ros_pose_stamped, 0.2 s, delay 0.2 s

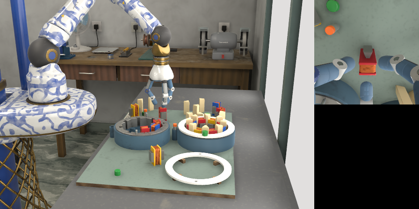R 483 17 88, 1 0 -100, 95 -30 1, 36, tips 0 -26 146, 23 13 147, -22 13 147. Base. Camera 421 -1359 528, 3 95 -31, 100 -4 -1
pose: {position: {x: 0.4833, y: 0.0169, z: 0.0884}, orientation: {x: 0.806, y: 0.591, z: 0.001, w: 0.003}}
gripper: {position: 0.0358}
thumb: {thumb_x: 0.0000, thumb_y: -0.0258, thumb_z: 0.1461}
index: {index_x: 0.0228, index_y: 0.0129, index_z: 0.1472}
middle: {middle_x: -0.0224, middle_y: 0.0126, middle_z: 0.1468}
base: {forward: 0.0000, left: 0.0000, turn_left: 0.000}

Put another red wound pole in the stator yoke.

pose: {position: {x: 0.4854, y: 0.0140, z: 0.0757}, orientation: {x: 0.806, y: 0.592, z: 0.001, w: 0.003}}
thumb: {thumb_x: 0.0000, thumb_y: -0.0258, thumb_z: 0.1460}
index: {index_x: 0.0236, index_y: 0.0122, index_z: 0.1472}
middle: {middle_x: -0.0225, middle_y: 0.0128, middle_z: 0.1467}
base: {forward: 0.0001, left: 0.0000, turn_left: 0.000}
